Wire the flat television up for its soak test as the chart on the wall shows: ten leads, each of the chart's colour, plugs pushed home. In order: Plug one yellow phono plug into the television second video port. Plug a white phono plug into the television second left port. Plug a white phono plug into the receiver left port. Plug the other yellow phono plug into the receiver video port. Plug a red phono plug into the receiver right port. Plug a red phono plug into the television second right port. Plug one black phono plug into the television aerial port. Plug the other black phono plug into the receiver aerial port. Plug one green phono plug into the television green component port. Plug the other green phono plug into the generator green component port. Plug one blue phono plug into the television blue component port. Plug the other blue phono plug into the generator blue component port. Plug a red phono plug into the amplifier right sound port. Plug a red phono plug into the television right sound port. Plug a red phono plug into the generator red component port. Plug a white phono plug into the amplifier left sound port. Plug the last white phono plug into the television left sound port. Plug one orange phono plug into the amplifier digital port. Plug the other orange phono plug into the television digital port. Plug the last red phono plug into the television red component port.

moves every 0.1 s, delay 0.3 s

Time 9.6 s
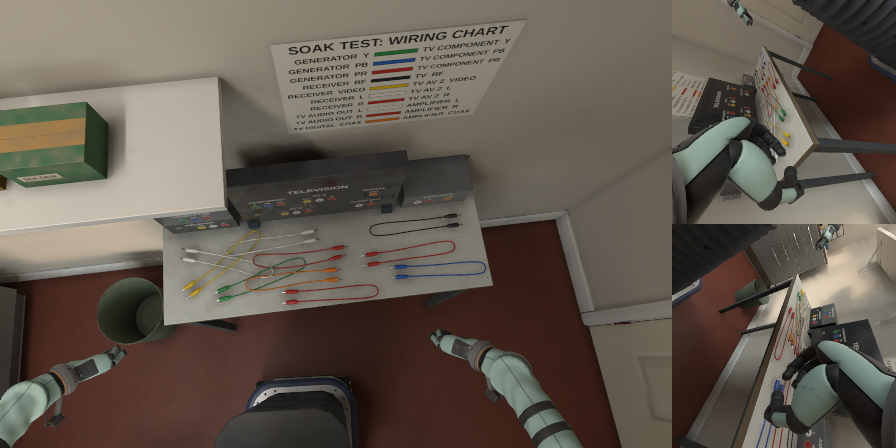C574 R565770264510591539403500525008t515524591i515554591m505537563e598689185 L366771253486591538406500465008t515476591i515445591m505464562e340685174

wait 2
B503497501
B510488504
R502500501 B520477509
B528468513
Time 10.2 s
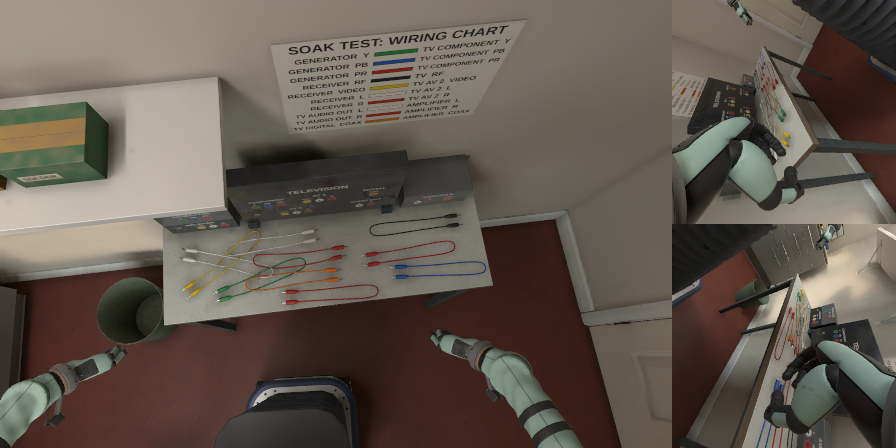C574 R565770264510591539403500525008t515524591i515554591m505537563e598689185 L366771253486591538406500465008t515476591i515445591m505464562e340685174

B533462514
B533461514
B530466513
B523475510
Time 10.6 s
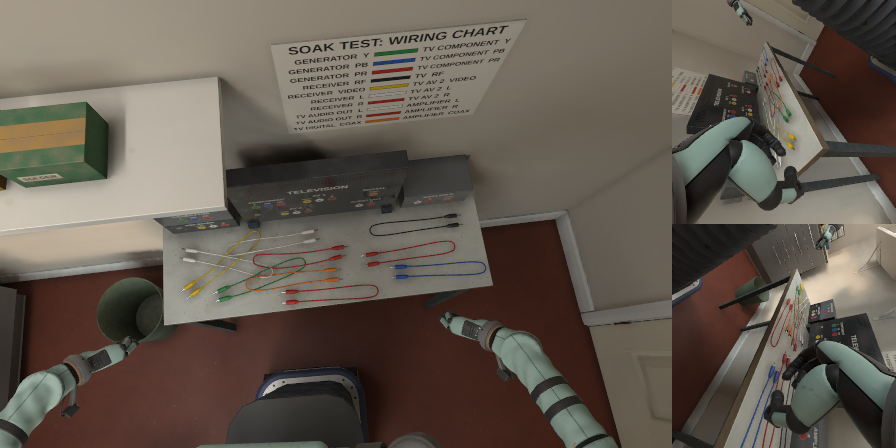C574 R573770277509591540402500522008t515524591i515554591m505537563e606689197 L374771260485591538407500462008t515476591i515445591m505464562e349685180

B512486506
hold
hold
hold
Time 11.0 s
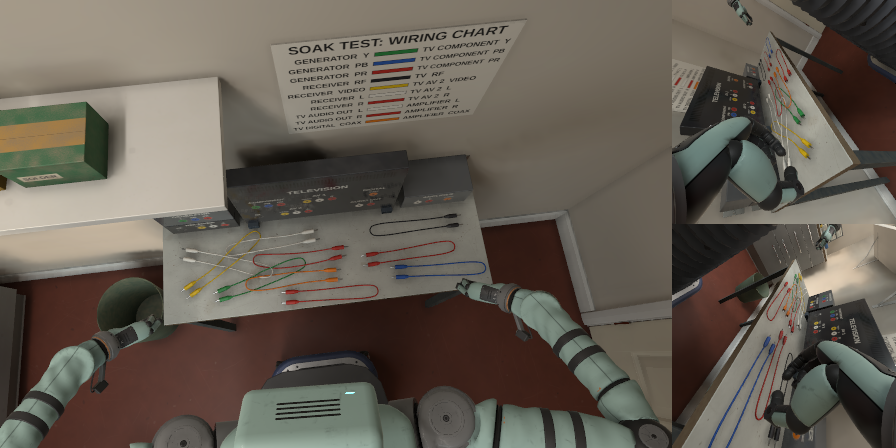C574 R583771295507592539402500518008t515524591i515554591m505537563e619689215 L385771271483591537409500459009t515476591i515445591m505464562e363685189

hold
hold
hold
R500498498e501504496 L500498498
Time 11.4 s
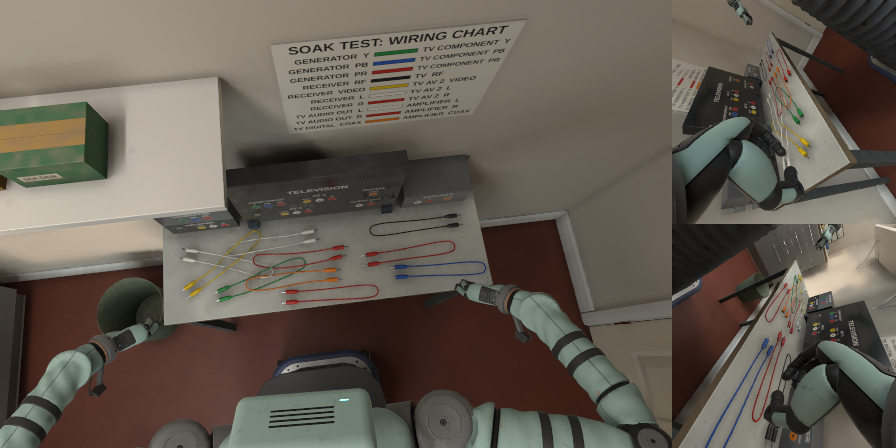C574 R582770293508591540402500518008t515524591i515554591m505537563e620689217 L383771269484591537409501459009t515476591i515445591m505464562e364685189

Re501507495
R497498499500502500500
R493500503500506500500
R489502507500510500500
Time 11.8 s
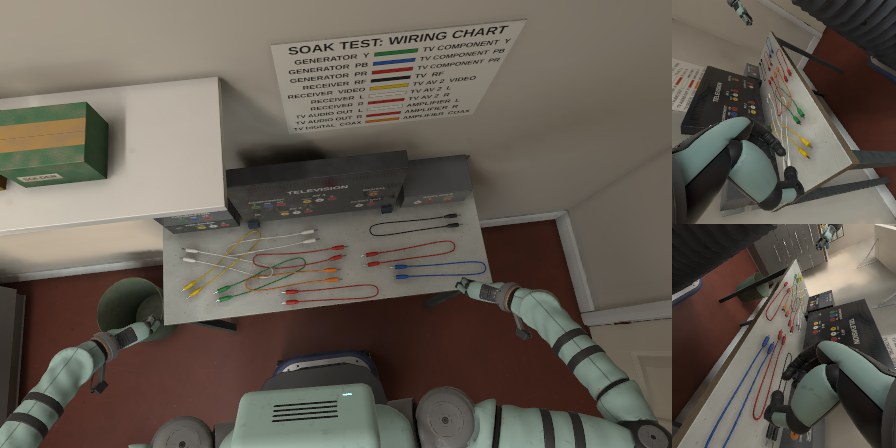C574 R583770294507591540402500518008t515524591i515554591m505537563e620690216 L384771270483591537409500459009t515476591i515445591m505464562e364685189

R485502509501512500500
R484501509501512500500
R484501507501510500500
R483501505501506501500
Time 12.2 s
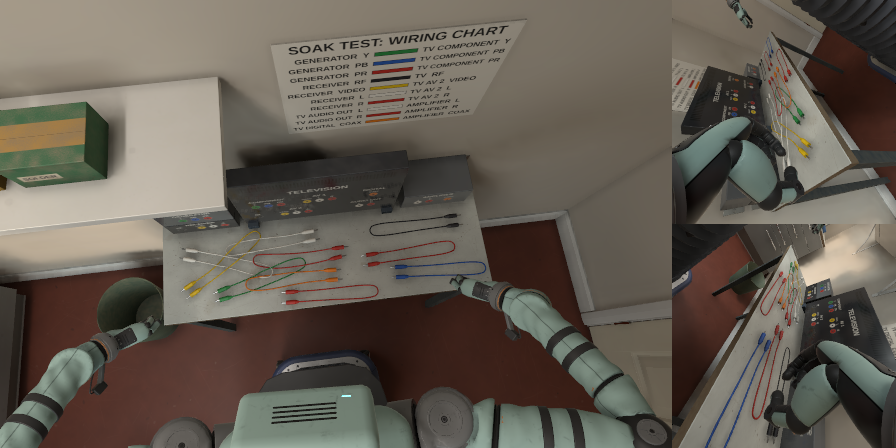C574 R579771296512592538404500529008t515524591i515554591m505537563e620689219 L384771270483591537409500459009t515476591i515445591m505464562e364685189

R484501505501505502500
R487501506501506501500
R487501507501506500500
R487501507500505500500
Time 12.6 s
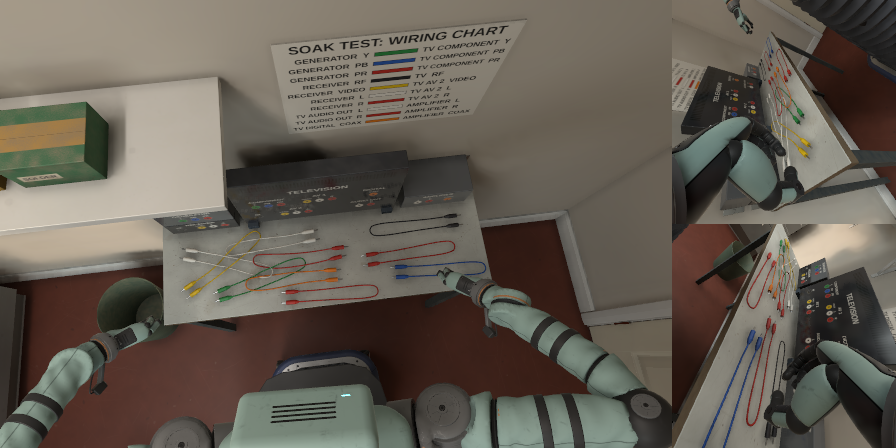C574 R572773299516591537409499541008t515524591i515554591m505537563e620686228 L384771270484591537409500459009t515476591i515445591m505464562e364685189

R482502509500506500500
R468505515501509500500
R456506521501511501500
R452506523501511501500
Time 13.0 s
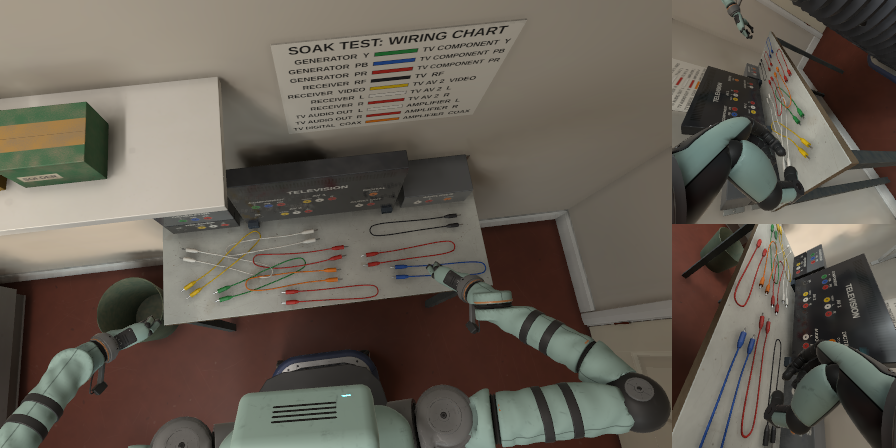C574 R565774303519591536412499548008t515524591i515554591m505537563e620690234 L384771270484591537409500459009t515476591i515445591m505464562e364685189

R452507522501511501500
R452507520502511501500
R451508517501511501500
R450509515501512501500
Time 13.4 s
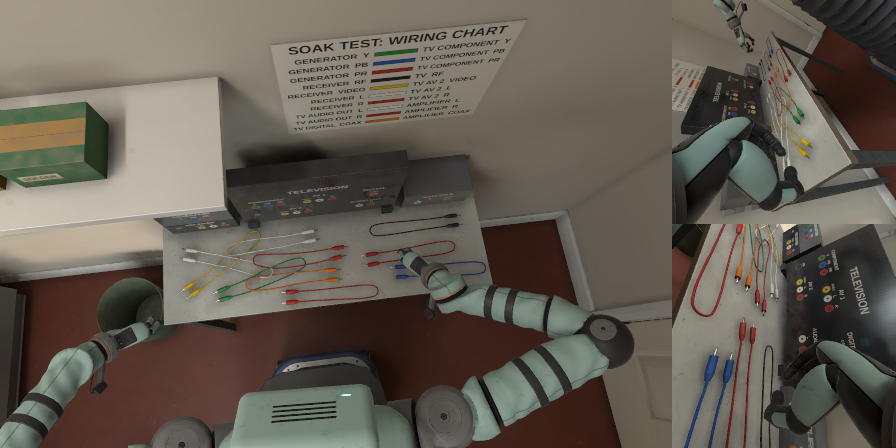C574 R547778312524591533421498561008t515524591i515555591m505537563e615696258 L384771270483591537409500459009t515476591i515445591m505464562e364685189

R450509513501512501500
R449509510501512500500e444522538
R449509508501513500500e440521532
R449509507500513501500e439521524
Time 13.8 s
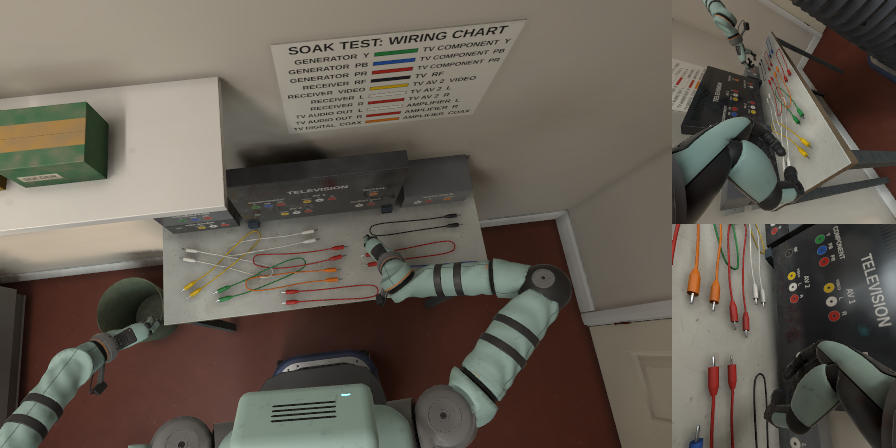C574 R522782321529591530435496576008t515524591i515555591m505537563e592709287 L384771270483591537409500459009t515476591i515445591m505464562e364685189

R449509507500514501500e439521517
R452509508501516501500e438520511
R457508508501517501500e442518505
R466506507500516501500e451514500
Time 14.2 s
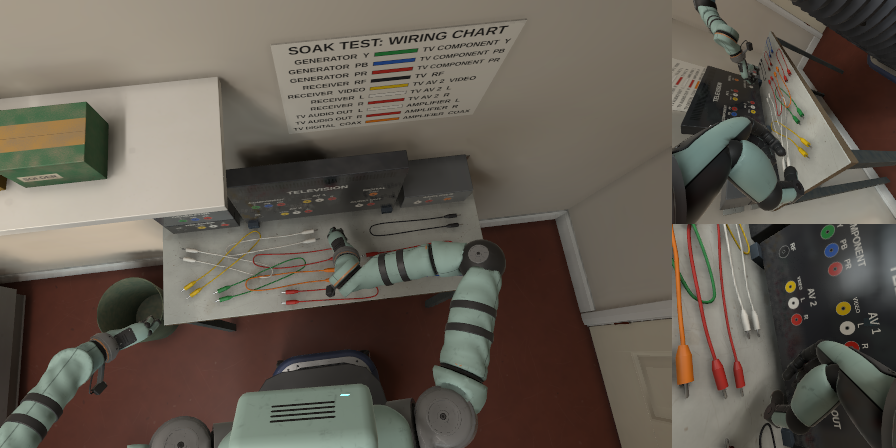C574 R502786325533591525449495586008t515524591i515555591m505537563e572716296 L383771270484591537409500459009t515476591i515445591m505464562e364685189

R475504505500515501500
R484503503501512501500
R492502502500508501500
R497500500
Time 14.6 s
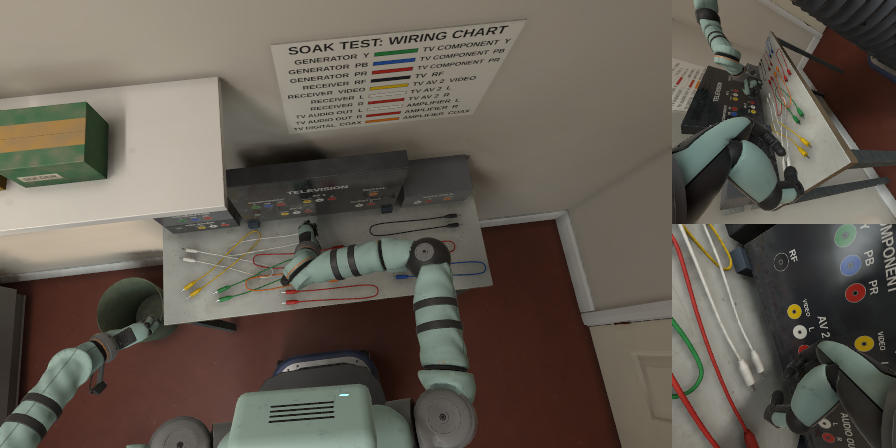C574 R484790329538591517472494596008t515524591i515555591m505537563e547723299 L383771270484591537409500459009t515476591i515445591m505464562e364685189

R500499499500501500500
hold
hold
hold
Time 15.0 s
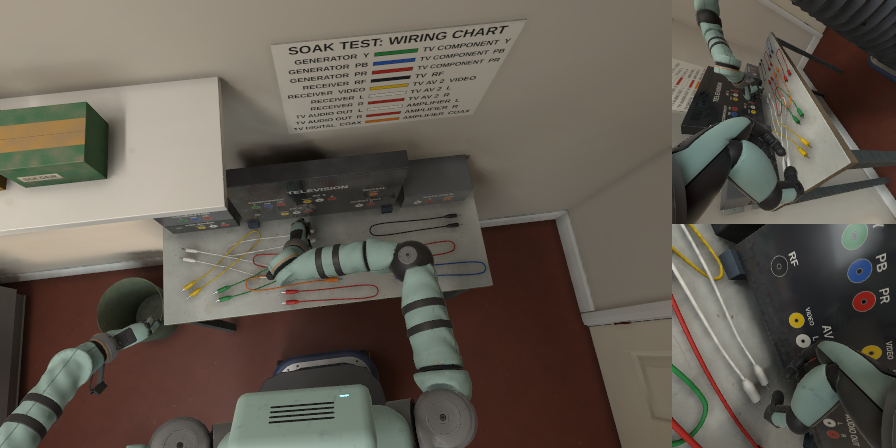C574 R481791330539591513482494598008t515524591i515555591m505537563e539725298 L383771270484591537409500459009t515476591i515445591m505464562e364685189

hold
R502498499
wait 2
R501507499500498500500
R501516498501496500500
R501520497
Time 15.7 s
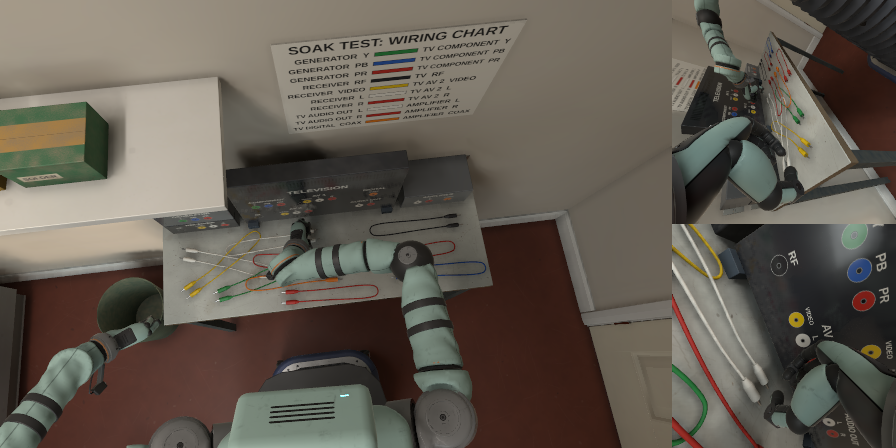C574 R481791330539591513482494598008t515524591i515555591m505537563e539725298 L383771270484591537409500459009t515476591i515445591m505464562e364685189

R501519497500498500500
R502511493
R503504489
R503503491
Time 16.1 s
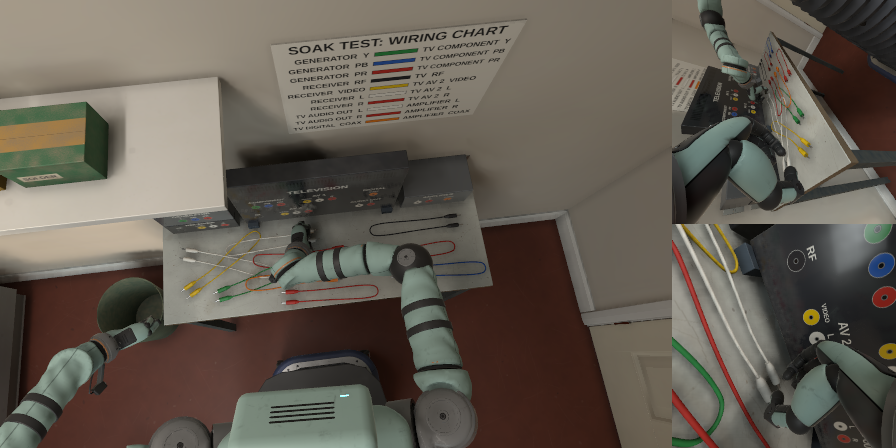C574 R481797329539591515479493597008t515524591i515555591m505537563e539729297 L383771270484591537409500459009t515476591i515445591m505464562e364685189

R503505495
R502504498
hold
hold
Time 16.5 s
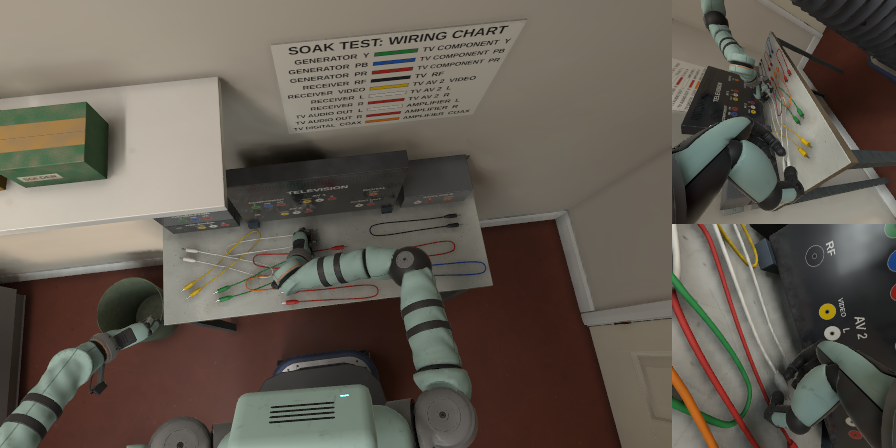C574 R481801326538591515477493597008t515524591i515555591m505537563e539732297 L383771270484591537409500459009t515476591i515445591m505464562e364685189

R502502500t501498502
R502503500
hold
Rt502497503
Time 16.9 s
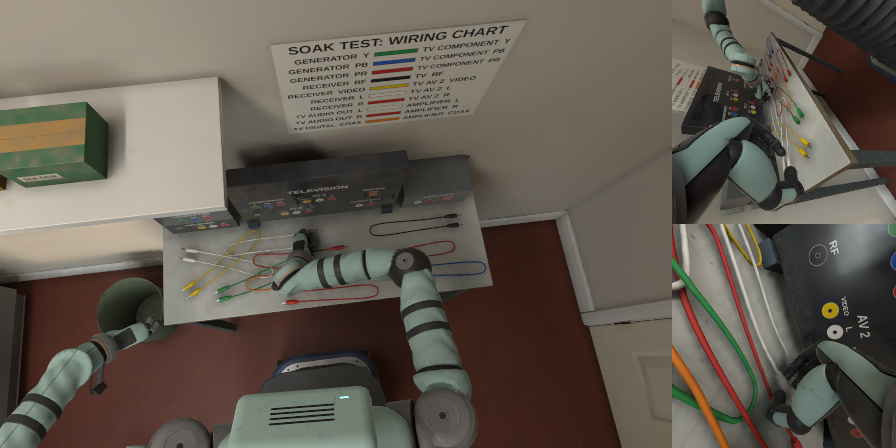C574 R481802326538591515477493597007t514526589i515555591m505537563e539733296 L383771270484591537409500459009t515476591i515445591m505464562e364685189

hold
hold
Rt502497504
R502504500
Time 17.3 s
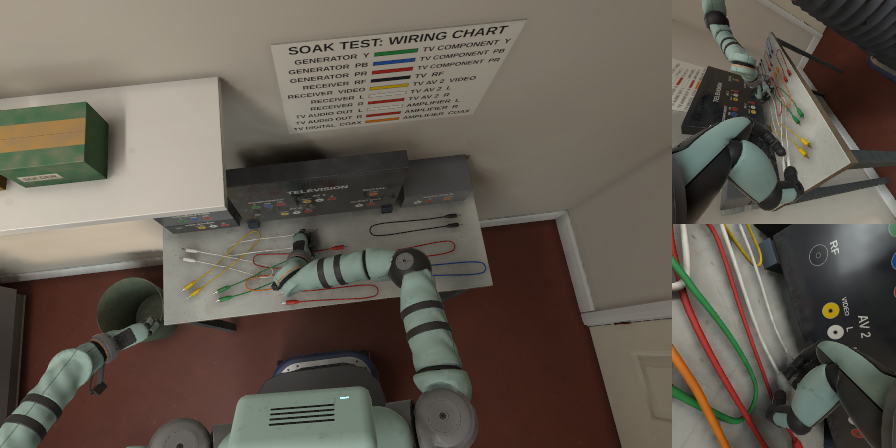C574 R481802326538591515477493597007t513526589i515555591m505537563e539733296 L383771270484591537409500459009t515476591i515445591m505464562e364685189

Rt503496504
hold
R503505500
Rt504496504
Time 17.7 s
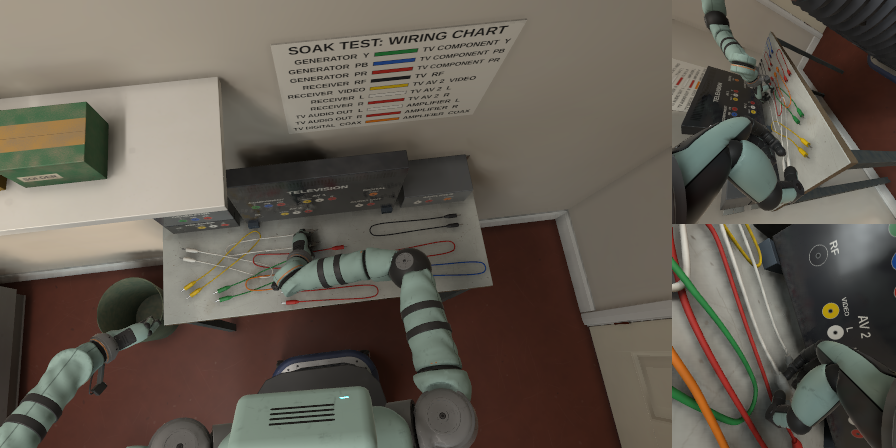C574 R481802326538591515477493597007t513525590i515555591m505537563e539733296 L383771270484591537409500459009t515476591i515445591m505464562e364685189

hold
Rt504495504
hold
Rt505495504
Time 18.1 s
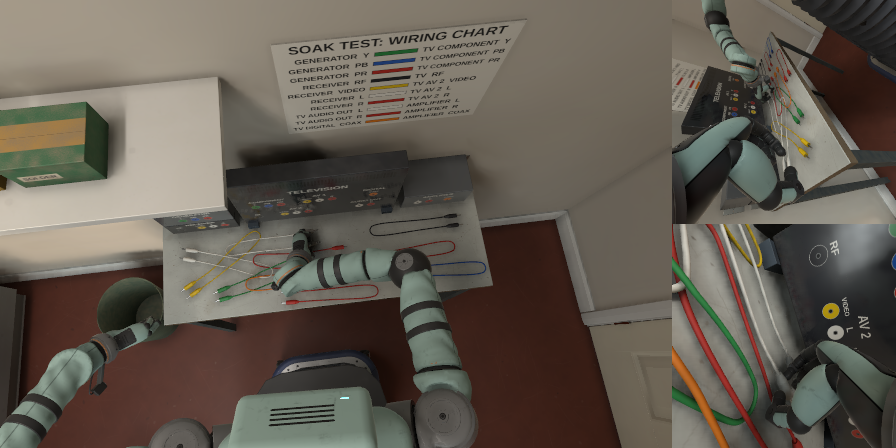C574 R481802326538591515477494597007t513525590i515555591m505537563e539733296 L383771270484591537409500459009t515476591i515445591m505464562e364685189

hold
hold
hold
hold
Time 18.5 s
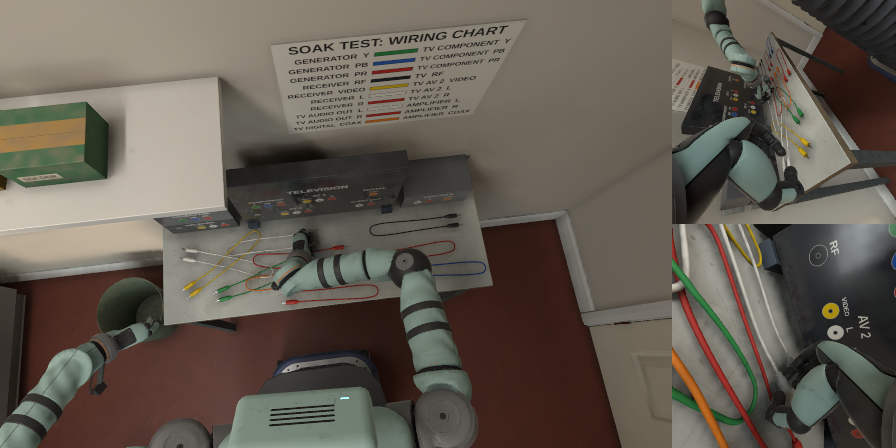C574 R481802326538591515477494597008t514525590i515555591m505537563e539733296 L383771270484591537409500459009t515476591i515445591m505464562e364685189

Rt505495504
hold
Rt506494505
R502506499t503499503i500498500
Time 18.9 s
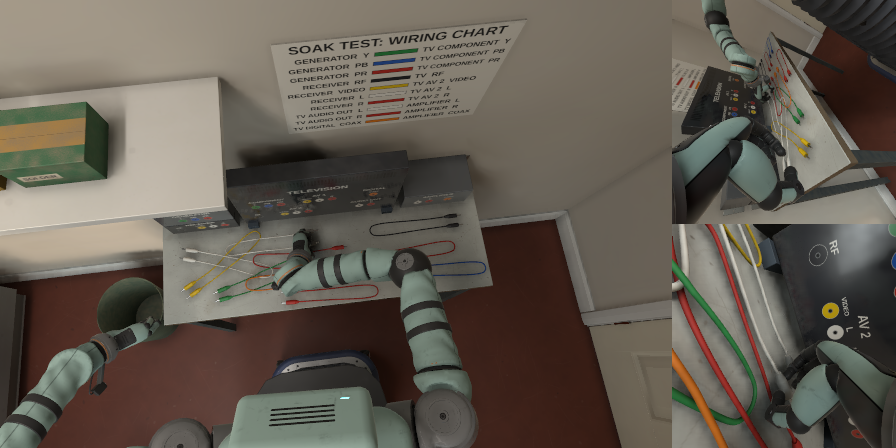C574 R481802326538591515477494597008t514525590i515555591m505537563e539733296 L383771270484591537409500459009t515476591i515445591m505464562e364685189

Rt501503501i500495500
Rt501503500
R503506500501500500500i501495500
Rt502497501i501495500
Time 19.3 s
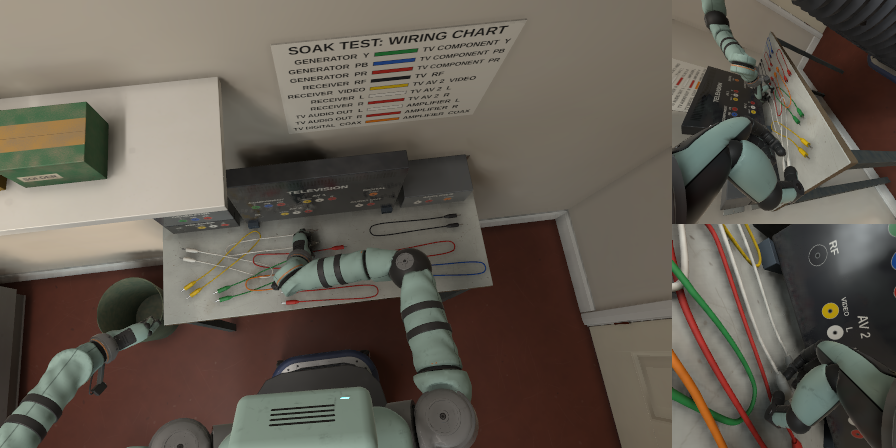C574 R481802326538591515477494597008t514525590i515554591m505537563e539733296 L383771270484591537409500459009t515476591i515445591m505464562e364685189

hold
Ri500495501
hold
Ri500499500
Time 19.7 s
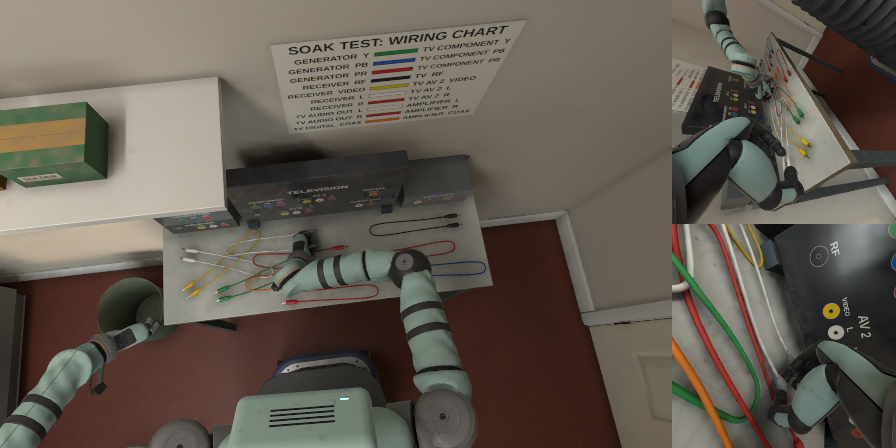C574 R481802325538591515477493597004t512526589i515550591m505537563e539733296 L383771269484591537409500459009t515476591i515445591m505464562e364685189

Rt502502501i500498499m500500499
Rt502506499i501495497m500500497
Rt503508499i502492496
R502504501m500500497
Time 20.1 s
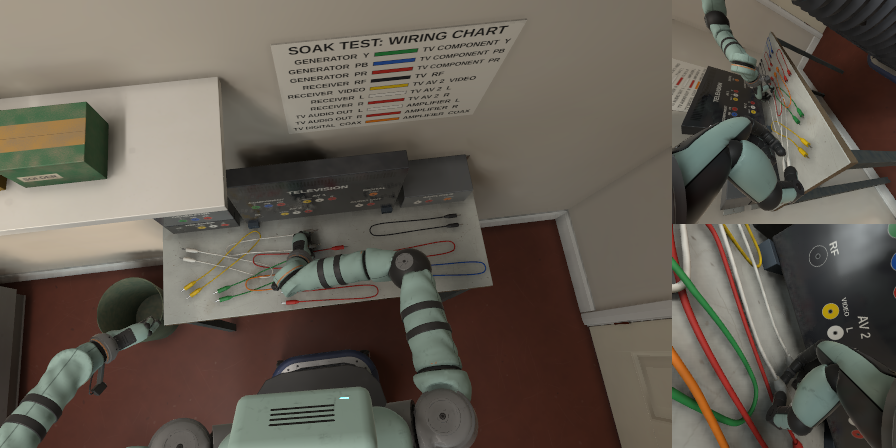C574 R481802326538591516477493597004t513525589i515547592m505537563e539733296 L383771270484591537409500459009t515476591i515445591m505464562e364685189

R502497501m500500497
R502489500t502507498e501491503
R501483499m500500497
R501482498t501504499i499495498
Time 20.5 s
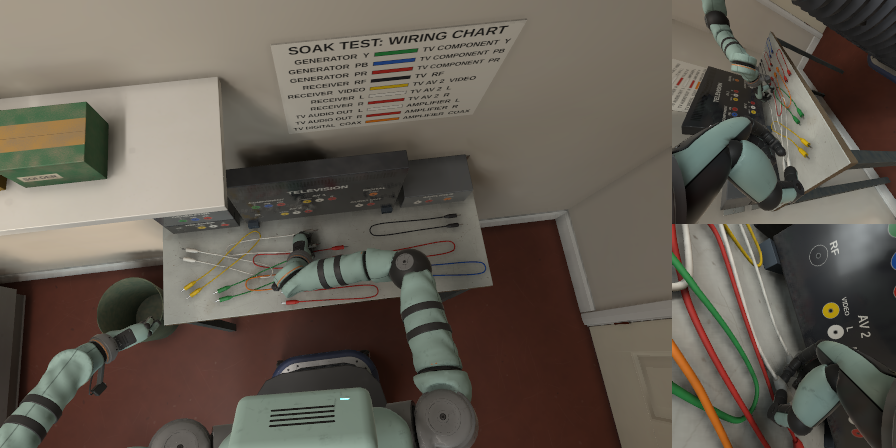C574 R481802326538591516477493597002t513527589i517546591m505537560e539733296 L384771269484591537409500459009t515476591i515445591m505464562e364685189

R501488498t501503499i499496498m500500497
R501495499
hold
Rm500501499
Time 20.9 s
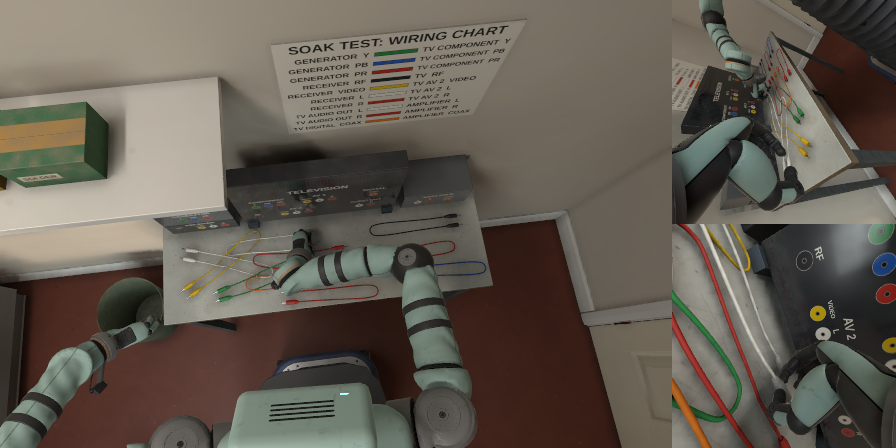C574 R481797326538591516477493597002t514527590i517546591m505537557e540729298 L383771270484591537409500459009t515476591i515445591m505464562e364685189

hold
hold
hold
R511498501499502500500
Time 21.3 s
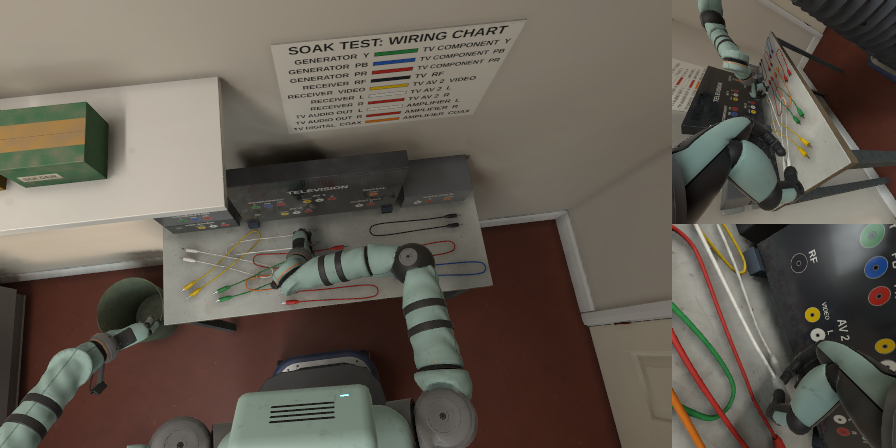C574 R481796326538591515477493597002t514526590i516546592m505537555e540728298 L383771270484591537409500459009t515476591i515445591m505464562e364685189

R521498502499504500500
R528497504499505500500
R532497504498506500500
R532497504498506500500
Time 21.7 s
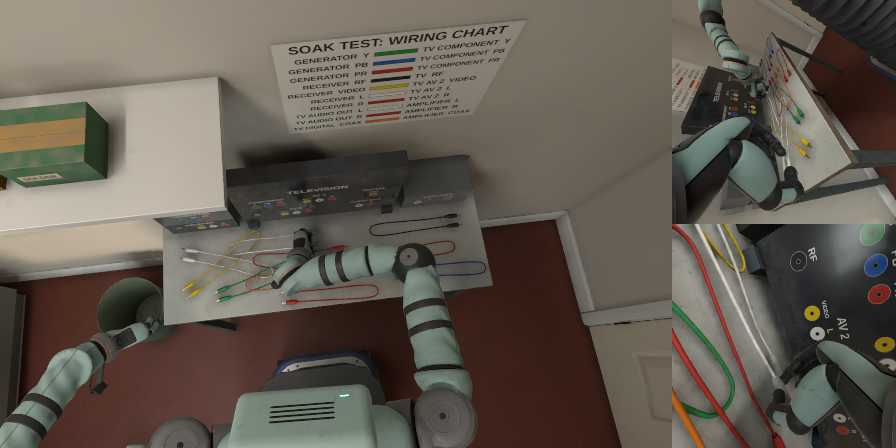C574 R483796326539591514479494597003t514526590i516546592m505538554e541728298 L383771270484591537409500459009t515476591i515445591m505464562e364685189

R531498505498506500500t500505498i501494497m500500499
R530501504498506500500t500506498e519495500
R529503503498506499500t500507497i501493496
R528505504498505499500t500504499i500495498
